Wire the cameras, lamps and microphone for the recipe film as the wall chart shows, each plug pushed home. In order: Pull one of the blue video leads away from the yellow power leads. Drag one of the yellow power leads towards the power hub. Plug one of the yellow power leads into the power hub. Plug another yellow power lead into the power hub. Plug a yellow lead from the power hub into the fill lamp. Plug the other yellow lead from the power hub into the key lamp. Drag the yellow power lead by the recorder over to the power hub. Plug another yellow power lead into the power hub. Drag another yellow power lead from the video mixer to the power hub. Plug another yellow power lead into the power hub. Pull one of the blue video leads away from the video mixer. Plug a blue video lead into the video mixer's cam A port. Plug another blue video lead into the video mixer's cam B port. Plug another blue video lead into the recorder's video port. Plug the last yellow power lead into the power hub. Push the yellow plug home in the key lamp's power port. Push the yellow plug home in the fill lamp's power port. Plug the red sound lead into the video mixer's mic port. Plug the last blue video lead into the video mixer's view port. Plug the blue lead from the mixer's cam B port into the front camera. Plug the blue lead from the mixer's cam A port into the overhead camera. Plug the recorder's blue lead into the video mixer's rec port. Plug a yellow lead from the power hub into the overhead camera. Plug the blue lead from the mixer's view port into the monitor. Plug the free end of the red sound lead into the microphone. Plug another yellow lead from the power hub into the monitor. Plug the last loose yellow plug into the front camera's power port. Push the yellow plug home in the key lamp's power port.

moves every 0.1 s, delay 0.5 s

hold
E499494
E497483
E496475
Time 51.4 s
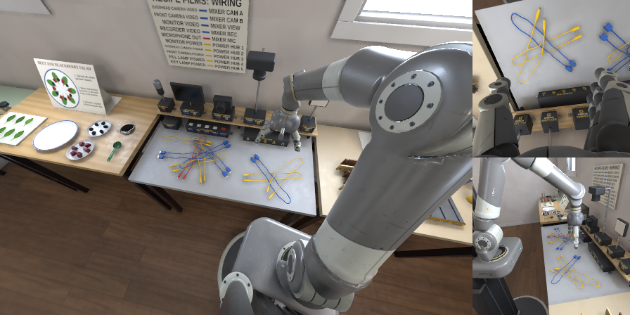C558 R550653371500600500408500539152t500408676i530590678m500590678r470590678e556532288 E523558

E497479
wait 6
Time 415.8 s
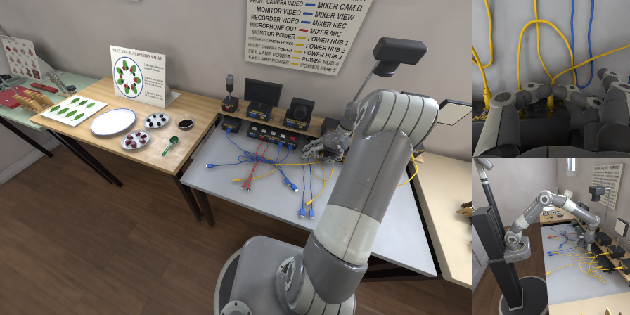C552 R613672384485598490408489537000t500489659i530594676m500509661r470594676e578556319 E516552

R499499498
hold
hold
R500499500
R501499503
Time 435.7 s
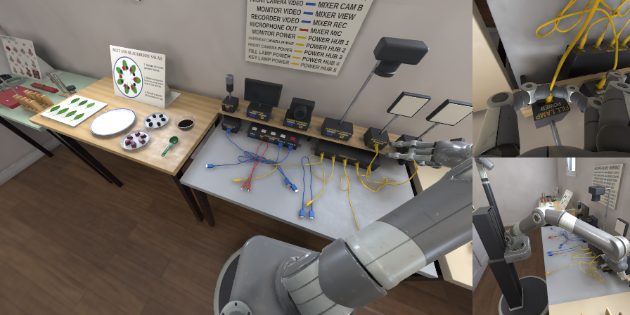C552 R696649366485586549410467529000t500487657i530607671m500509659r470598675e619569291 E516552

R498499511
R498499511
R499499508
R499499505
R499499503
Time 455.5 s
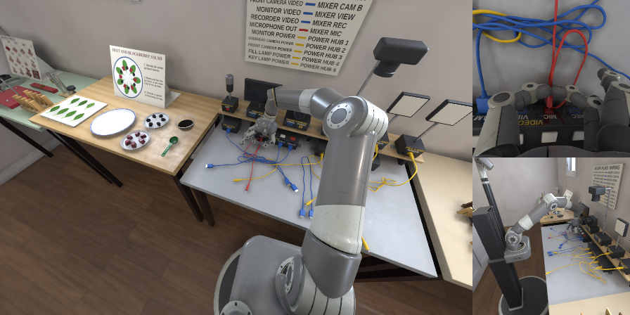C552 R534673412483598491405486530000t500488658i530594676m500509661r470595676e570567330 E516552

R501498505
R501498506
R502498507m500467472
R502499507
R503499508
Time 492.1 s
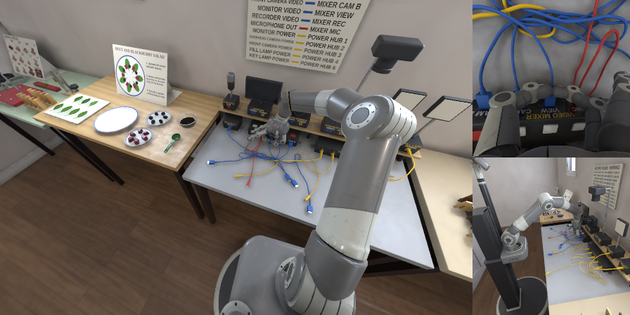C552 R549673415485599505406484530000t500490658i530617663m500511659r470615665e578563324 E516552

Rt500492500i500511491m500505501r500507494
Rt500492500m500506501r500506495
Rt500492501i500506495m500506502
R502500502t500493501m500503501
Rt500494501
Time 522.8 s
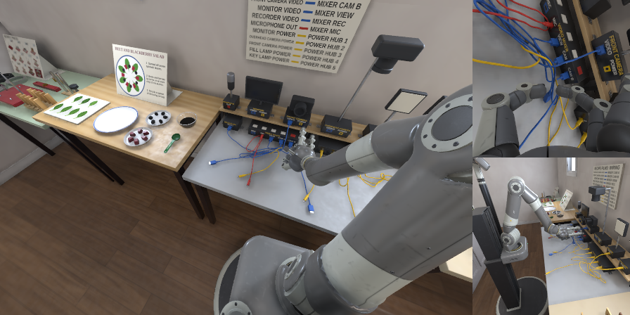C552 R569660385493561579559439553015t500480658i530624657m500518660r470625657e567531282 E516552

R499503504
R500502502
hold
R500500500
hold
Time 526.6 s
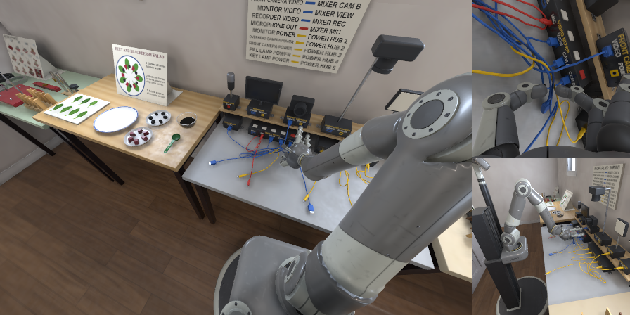C552 R568665392493561579559439553013t500481658i530625657m500517660r470618663e570535291 E516552

Rt500503500m500495500
Rt500504500m500495500
R499499498t500504500m500494499
R499498495t500505500m500494499
R498496491t500503498m500494497
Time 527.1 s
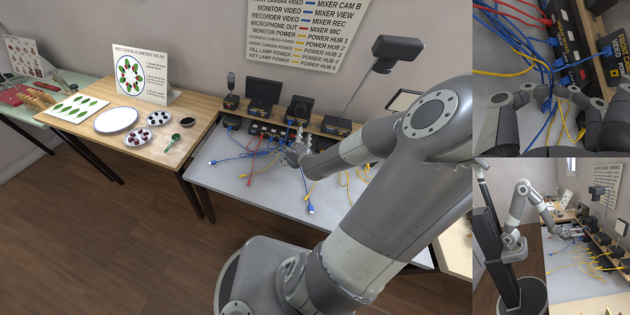C552 R568665392493561579559439553003t500486658i530625657m500512660r470624657e570535291 E516552

R497495488t500511492i500497503m500481487r500497502
R497495488t500519486i500493506m500470476r500494505
R497496489t500522484i500491508m500466471r500490508
R498496493i500492507r500492506
R499498496i500492506r500494504
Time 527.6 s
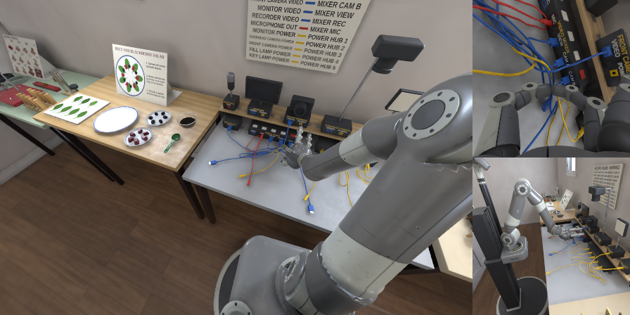C552 R568664391493561579559439553000t500488659i530625657m500509662r470625657e570535290 E516552

Ri500492506r500498502
R500500500i500494504
Rr500502499
Ri500499500
Rr500499501
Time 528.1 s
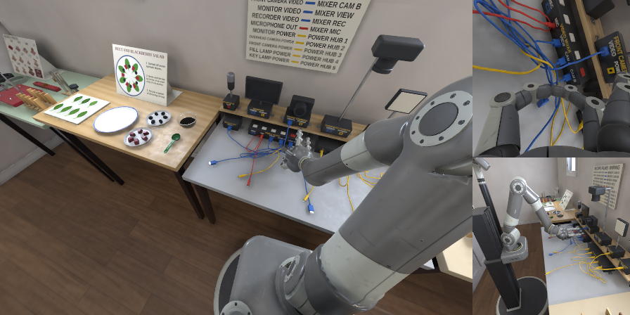C552 R567662385493561579559439553000t500490658i530617663m500507661r470612668e566532285 E516552

hold
hold
R500500498
R500500496
R501500492499501500500
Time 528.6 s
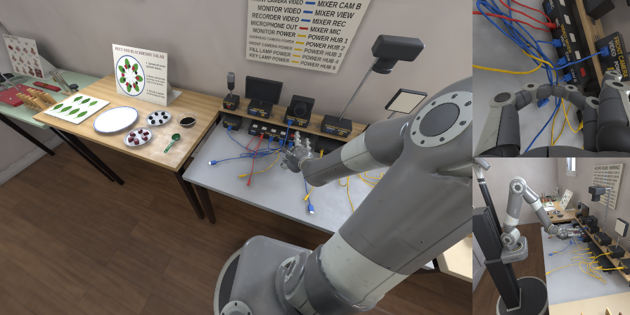C552 R567662384493561579559439553000t500489658i530605672m500507661r470609670e566532284 E516552

R501500488497503499500
R500500482493506498500
R500500479489509498500
R500500485491507498500
R500500493494504499500t500521484
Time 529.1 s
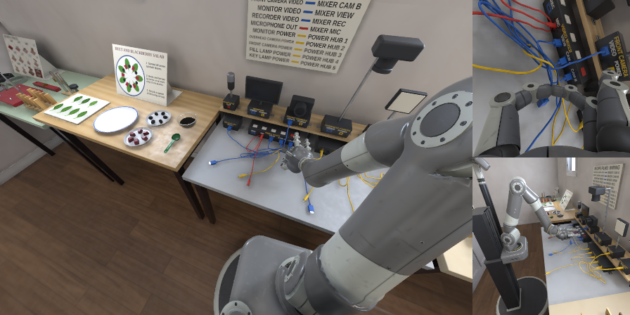C552 R566662384493561579559439553000t500489658i530602674m500507661r470607671e566532284 E516552

R501500496496503500500i500506496
R500499496497502500500
R499500496497502499500
R500502496496502499500
R500501496496502500500
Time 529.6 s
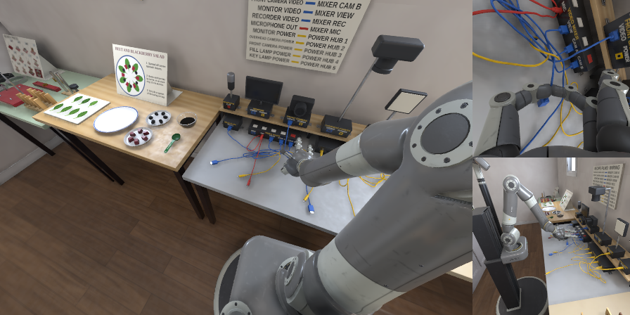C552 R567662375503570571563444553000t500489658i530602674m500507661r470607671e558528277 E516552

R500499496497502500500
R500498497497503500500
R500499497497503499500
R500500497497502499500
R500500496497503499500
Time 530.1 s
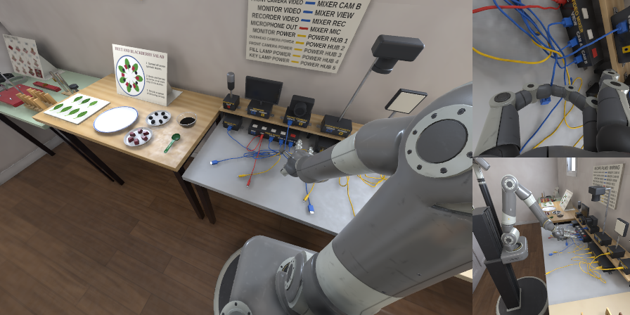C552 R567663373506575566565447554000t500489658i530603674m500507661r470607671e554528274 E516552

R501499496497503500500
R500499496496503500500
R501500494495504500500
R500500492494506500500
R500499492493506500500
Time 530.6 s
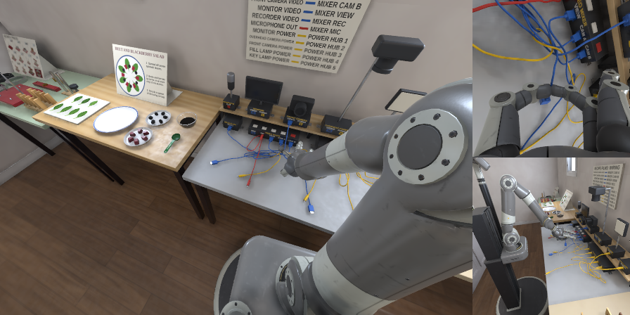C552 R567663371509579561568450554000t500489658i530603674m500507661r470607671e549527273 E516552

R501500492492507501500
R501500492492506501500
R501500493493505500500
R500500495495504500500
R499501496496503501500
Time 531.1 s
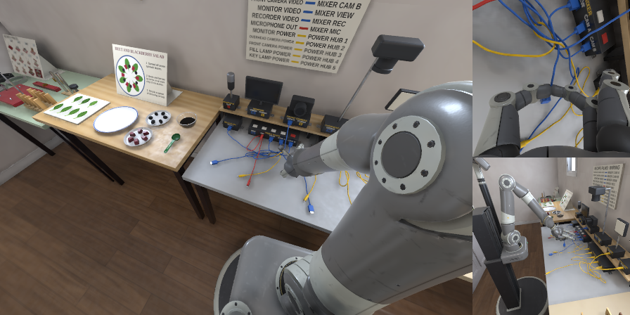C552 R567663367513584553572456553000t500489658i530603674m500507661r470607671e544527271 E516552

R501500496496502501500
R501499496497502501500
R500500496497503501500
R500500496496503501500
R500500496496502501500
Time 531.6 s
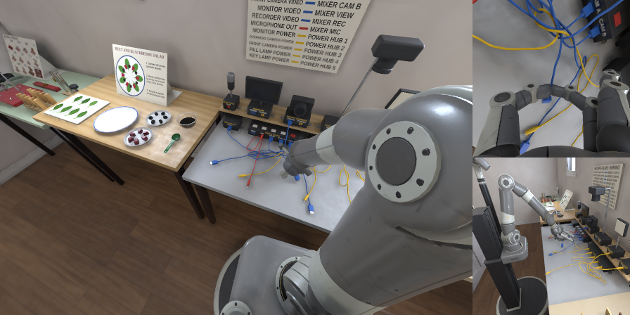C552 R567663364517590541578462550000t500489658i530603674m500507661r470607671e543527271 E516552

R501500496497502502500e510500499
R500500496497503502500e510500500
R500500496496503501500e510500501
R500500496496503501500e510501501
R500500496496503502500e510501501
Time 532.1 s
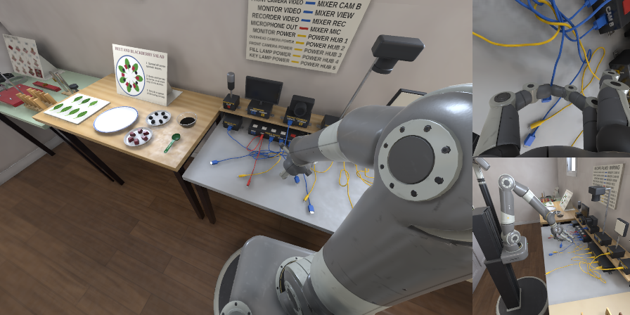C552 R567663361517592534581467549000t500489658i530603674m500507661r470607671e546527271 E516552

R501500496496503502500e510501502
R501501496496503501500e511501502
R500500497497503501500e512501502
R500499497497503502500e512501501
R500500497497503502500
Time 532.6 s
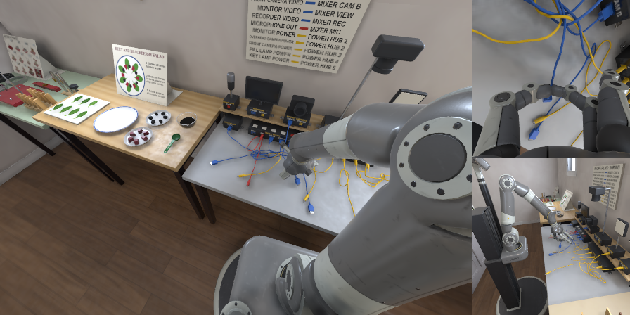C552 R567663359517595528584471547000t500489658i530603674m500507661r470607671e550527271 E516552

R500500497497503502500e511502502
R500500497497503502500
R502500497497503502500e512502501
R500500497497502501500
R500499498498501501500e508501501
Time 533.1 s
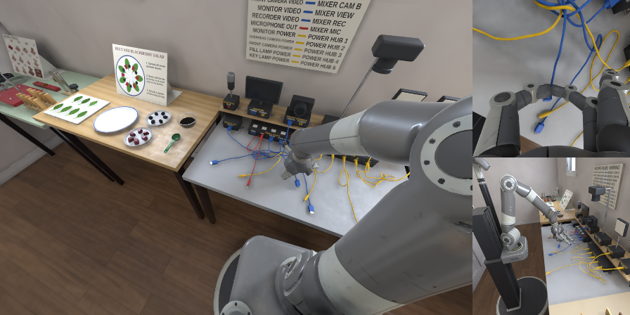C552 R568663357515597521587477543000t500489658i530603674m500507661r470607671e556527272 E516552

R500499499499501501500
hold
hold
R499500500
hold
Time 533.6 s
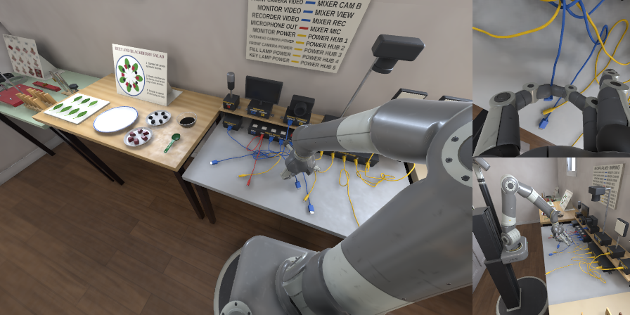C552 R568663355513598515590482540000t500489658i530603674m500507661r470607671e561528273 E516552

hold
hold
R500501500
R500503500
R500507500e510503505
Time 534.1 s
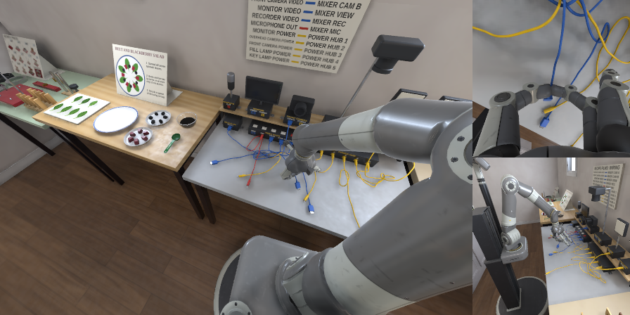C552 R568663355513598514591483539000t500489658i530603674m500507661r470607671e563528273 E516552

R500510501e515505508
R499513504
R496515507
R496515508
R496515508
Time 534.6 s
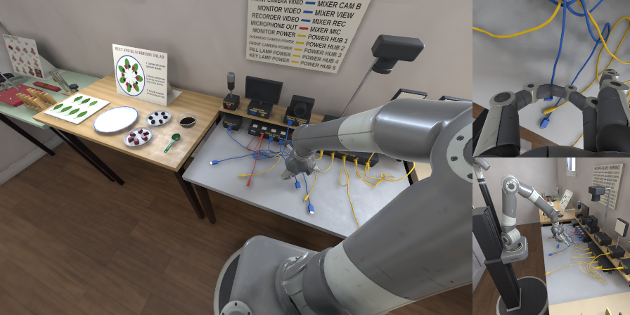C552 R568664355513598514591483539000t500489658i530603674m500507661r470607671e564529274 E516552

R496514508
R497512508
R498507505
R499503503
hold
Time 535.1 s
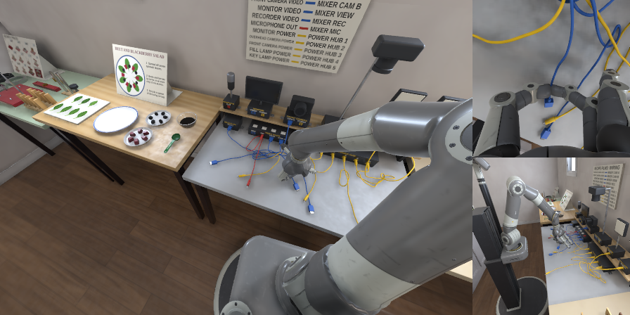C552 R567671358513598513591483539000t500489658i530603674m500507661r470607671e571532281 E516552

hold
hold
Rm500467472
Rt500514489m500476481r500505497
Rt500501496i500513491m500494493r500512491
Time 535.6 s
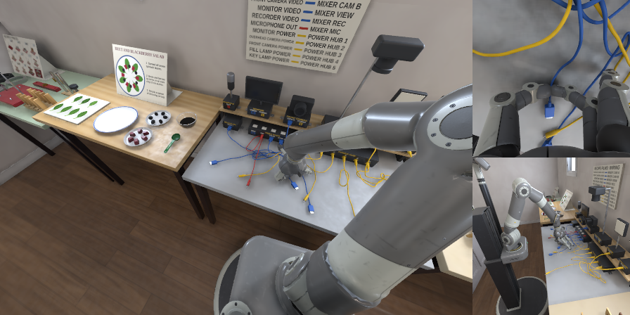C552 R565676361513598513591483539000t500489658i530603674m500507661r470607671e574535288 E516552

Rt500492500i500521484m500509499r500510492
Rt500491500i500520485m500511499r500508494
Rt500491501i500513490m500512500r500505496
Ri500508493m500507501r500505496
Rt500498500i500504496m500502501r500505496
R500499500i500503497r500505496
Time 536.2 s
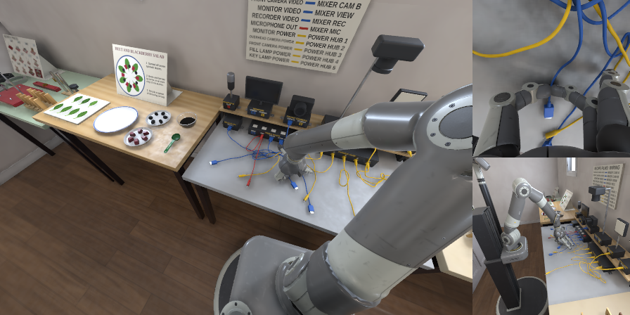C552 R565676361513598514591483539000t500489658i530604673m500507661r470611668e574535288 E516552

R500496500t500501500i500504496m500499500r500505496
R500490500m500499500r500505495
R500482499i500503497
R500475499499500499500t500496500m500504500
R501472496494502498500t500493500m500506500
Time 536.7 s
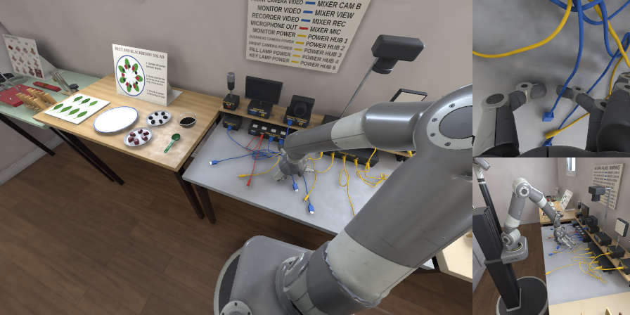C552 R565676361513598514591483539016t500479658i530621660m500519660r470619662e574535288 E516552

R502474494489505498500i500503497m500506500
R503483491484507497500e512507512
R503492488481508497500i500503497e534519525
R503497490483507497500i500503497e543525527
R503500493487505498500i500503497e542528525
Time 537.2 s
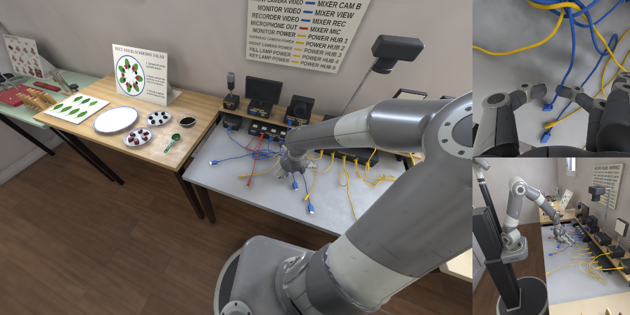C552 R565669361513598513590482539015t500480658i530620661m500518660r470624657e571532282 E516552

R502501493488504498500i500507494e542531523
R503501494489504498500e546539523
R501502494490504499500e549546522
R501502495492503499500e548551520
R502501498495502499500i500501499e541549515
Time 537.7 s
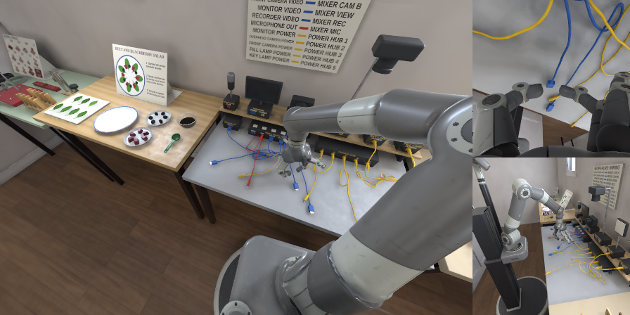C552 R567660355518597483594488531028t500473658i530618663m500524660r470624657e585541290 E516552

R502501500e523531509
hold
hold
hold
hold
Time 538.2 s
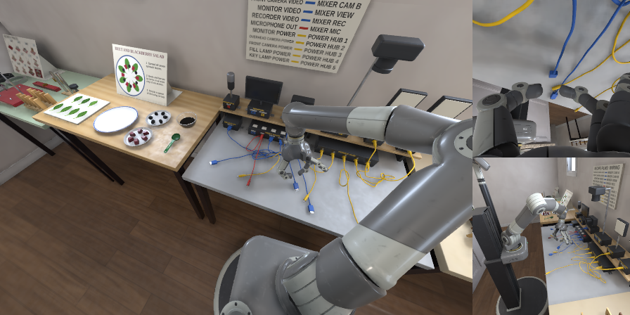C552 R567660351519593467596490527028t500473658i530625657m500524660r470624657e606559298 E516552

R501501499502500501500
R502503498506500502500
R505508496511501503500
R506512494515501504500
R506514494517501504500e531518464
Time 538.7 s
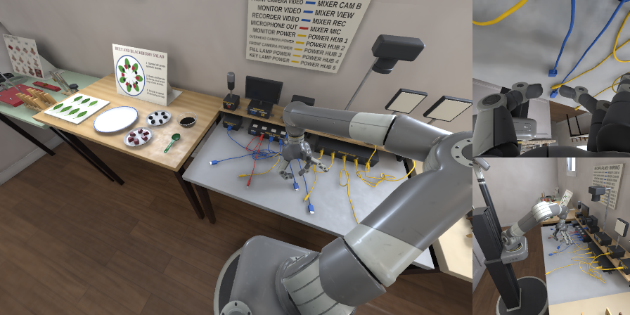C552 R568660351519592465596490526028t500473658i530625657m500524660r470624657e612567300 E516552

R505515495518501504500e531523464
R503517496515501504500
R501517497510500503500
R500515499505500501500
R500513500
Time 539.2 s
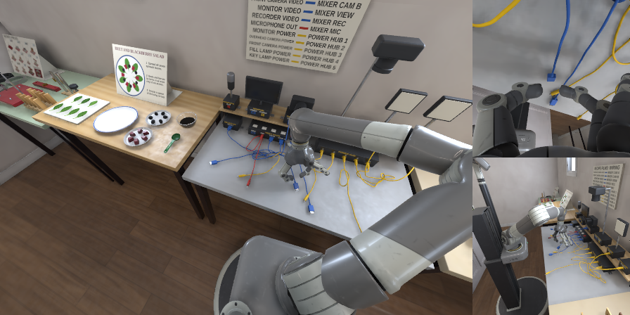C552 R570664350515597479597490524028t500473658i530625657m500524660r470624657e620570291 E516552

R500509500
R500504500
R500501500
hold
Rt500504500m500495500
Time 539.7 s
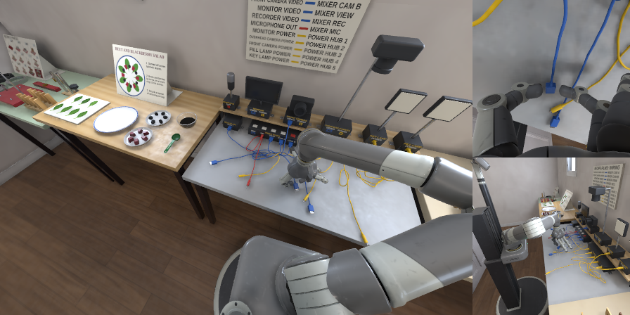C552 R571673349510600501597490521028t500473658i530625657m500524660r470624657e631580279 E516552

Rt500505500
Rm500495500
Rt500504500m500494499
Rt500503500m500495499
Rt500498500m500499500
Rt500506496i500498502m500488494r500497503
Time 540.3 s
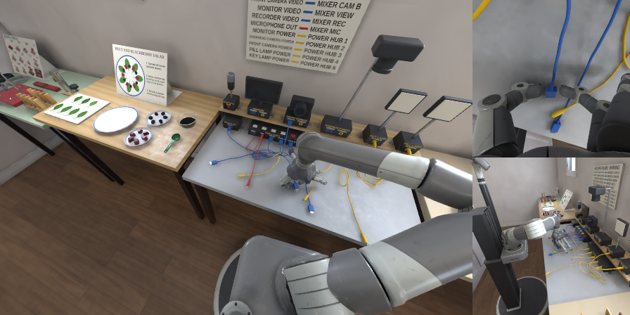C552 R571675349510600502597490521027t500473658i530625657m500524660r470624657e631581280 E516552

Rt500514491i500494505m500476485r500494505
Rt500520487i500493506m500469477r500493506
R500497500i500492506m500471480r500492506
R500493500t500521489i500492506m500470480r500492506
R500489500i500492506r500492506e500497496
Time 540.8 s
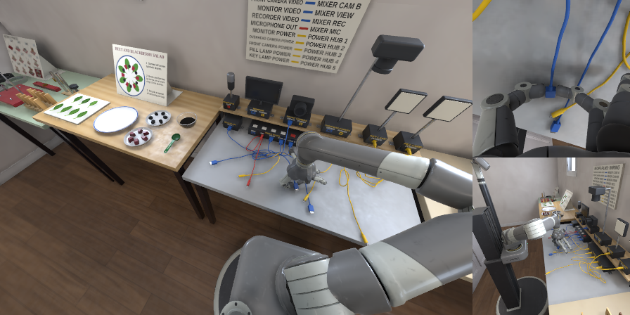C552 R571675349510600502597490521017t500478658i530625657m500518660r470624657e631581280 E516552

R500486500i500492505r500492505
R500488500t500520488i500492505m500469479r500492505
R499491500i500492505r500492505
R500495500i500492505r500492505
Ri500492505r500492505
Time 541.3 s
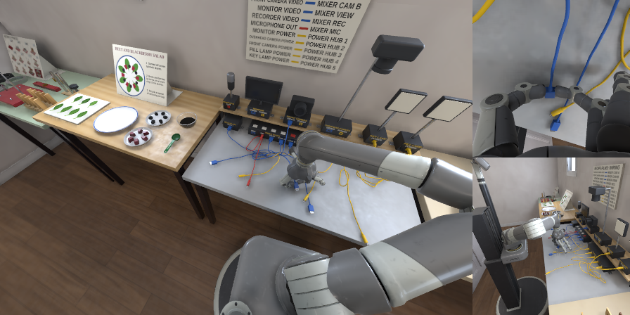C552 R571674349510600502597490521013t500479656i530616664m500515659r470615664e631580279 E516552

Ri500494503r500492504
hold
hold
Ri500498501r500497501e494488497
Re486474495
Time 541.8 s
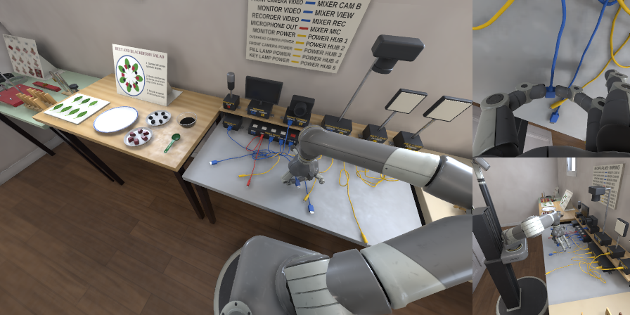C552 R571668349510600502597490521013t500480657i530604672m500516659r470604672e630577277 E516552

Re482469495
Re481469495
Re480471495
Re478472496
Re476472496
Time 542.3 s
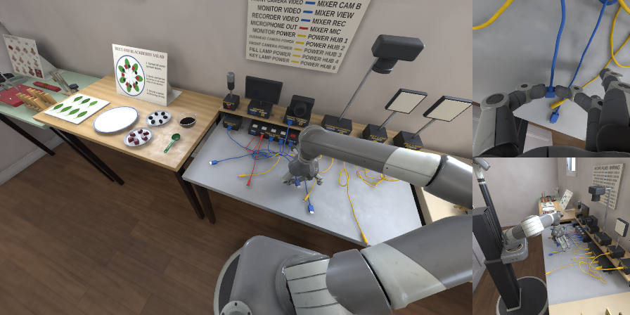C552 R571668349510600502597490521013t500480657i530598675m500516659r470596676e629575277 E516552

Re475474497
Re475476497
Re474477498
Re473478499
Re473480499
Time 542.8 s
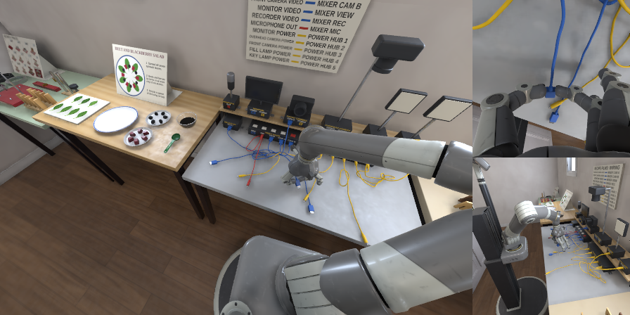C552 R571668349510600501597490521013t500480657i530596676m500516659r470594676e617559275 E516552

Re473482499
Re473483500
R500500500e474485501
Re474487501
Re475488501
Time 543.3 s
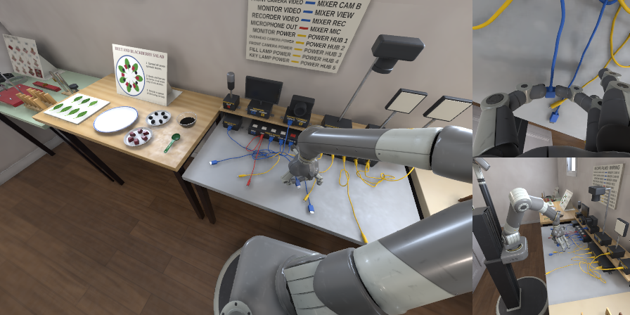C552 R571668349510600502597490521013t500480657i530596676m500516659r470594676e603545275 E516552

Re476489501
Re477491501
Re478492501
Re480493502
Re482494502
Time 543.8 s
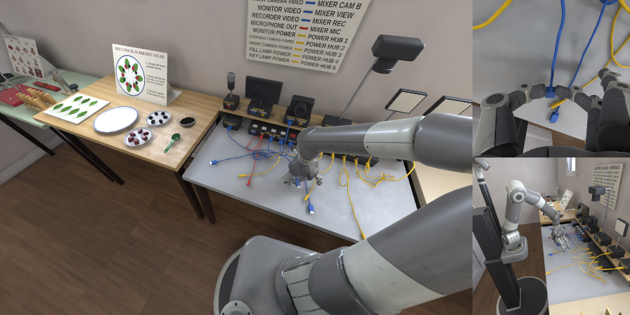C552 R571668349510600502597490521013t500480657i530596676m500516659r470594676e588537275 E516552

hold
hold
hold
Re496499500
hold
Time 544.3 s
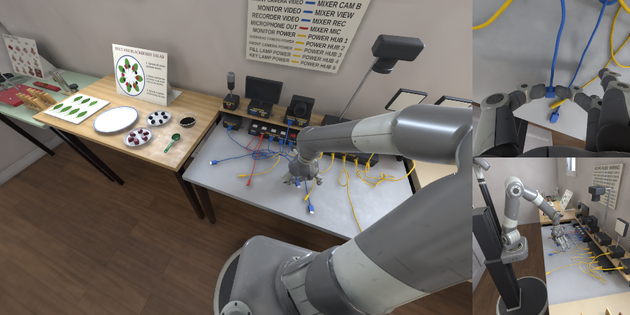C552 R571668349510600502597490521013t500480657i530596676m500516659r470594676e575532276 E516552

hold
R501498500
R501496501
R502494501501499500500
R504492502502498499500e500498493
